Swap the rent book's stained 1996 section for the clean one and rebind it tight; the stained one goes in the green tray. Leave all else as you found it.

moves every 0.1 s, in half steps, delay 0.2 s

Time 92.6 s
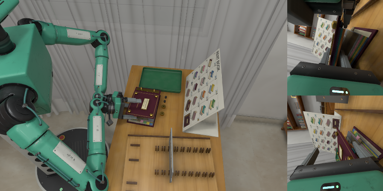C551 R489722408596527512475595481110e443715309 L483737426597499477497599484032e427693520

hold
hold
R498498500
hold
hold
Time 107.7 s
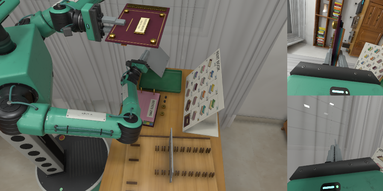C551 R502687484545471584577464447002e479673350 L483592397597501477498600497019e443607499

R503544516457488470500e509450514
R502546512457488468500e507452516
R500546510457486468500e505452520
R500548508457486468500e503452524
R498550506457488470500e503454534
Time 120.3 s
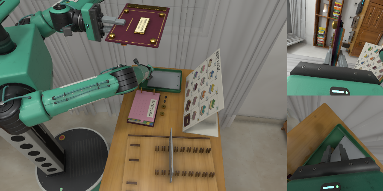C551 R499745492507579562569452554026e476644387 L483592397597501477498600497019e443607499

hold
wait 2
R498470492504512508500
R499442482507524520500
R497418476511534528500
R495412472513540532500
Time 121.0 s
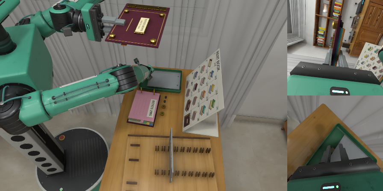C551 R499744491507578562573454550026e476642387 L483592397597501477498600497019e443607499

R495416462513540532500
R494430450513534530500
R493448428515522523500
R491464408516508513500
R488478393518502507500
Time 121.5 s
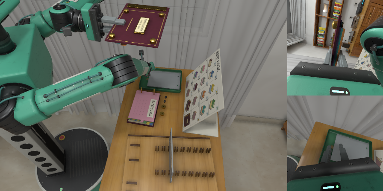C551 R499723482508573567595474518026e477622376 L483592397597501477498600497019e443607499

R486486389518500505500
R484492389518500505500
R486490391518500507500
R486490389518502507500
R486490391518502507500
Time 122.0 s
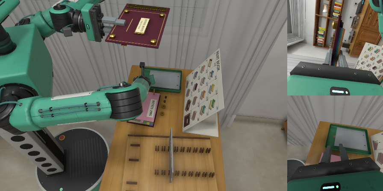C551 R497717455506563578597479509026e481625340 L483592397597501477498600497019e443607499

R486490391518500507500
R486490393516500507500e423612349
R488490391516502505500e411600369
R486490391518502505500e400590382
R486490391518502507500e396576398
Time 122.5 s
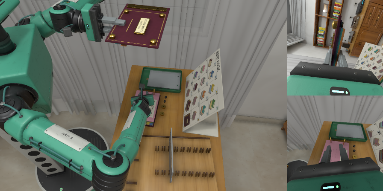C551 R495714426504550587599484505026e469649296 L483592397597501477498600498019e443607499

R488488391518502507500e399554414
R488488391518502507500e405534429
R488488393518502505500e412514439
R488490393518502505500e422498449
R488488393518500507500
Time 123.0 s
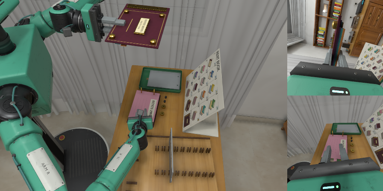C551 R492712396504536593599489500026e442664269 L483592397597501477498600498019e443607500

R488488391520500507500
R490488392518502505500
R490490390518502507500
R490490392518502507500
R496496392518502507500
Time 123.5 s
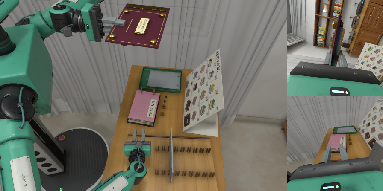C551 R490709366504520598600494497026e423659257 L483592397597501477498600497019e443607500

R504504392516502505500
R516516395510500502500
R526526399504500502503
R533534405
R535540411
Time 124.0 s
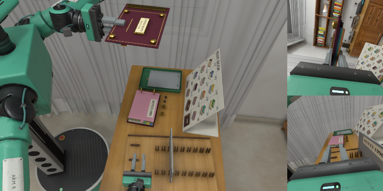C551 R491709337505507600600499495026e415654254 L483592397597501477498600497019e443607500

R531536429
R524526451e527528515
R513514476e522516511
hold
R498498502
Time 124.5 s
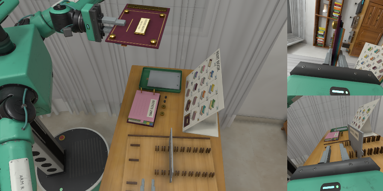C551 R500718315505506600600500495029e420661256 L484592397597501477498600498019e443607500

R496498502
hold
hold
R498498504
R498498504
hold
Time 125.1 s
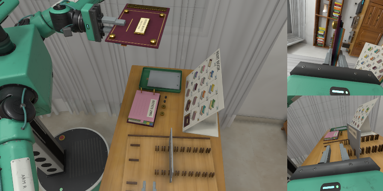C551 R500719314505506600600500495029e421661257 L483592397597501477498600497019e443607500

R498498502
hold
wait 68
R524506503500498498500
R552518502
R578530505
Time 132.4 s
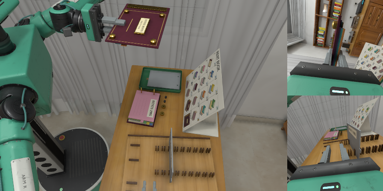C551 R501719314505506600600500495029e421661257 L483592397597501477498600497019e443607500

R592534503
R580528505
R558518504500500498500
R530508503
hold
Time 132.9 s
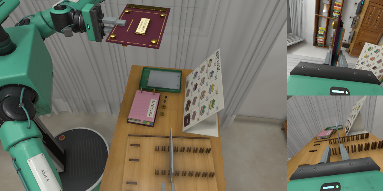C551 R521728314504506600600499496029e437676270 L484592397597501477498600497019e443607500

hold
hold
hold
hold
hold
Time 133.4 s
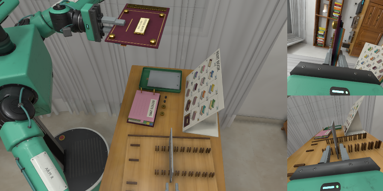C551 R524728315504506600600499496029e441679274 L483592397597501477498600498019e443607500

hold
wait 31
R497502520
R499506540
R498508550
R498506548e508504508
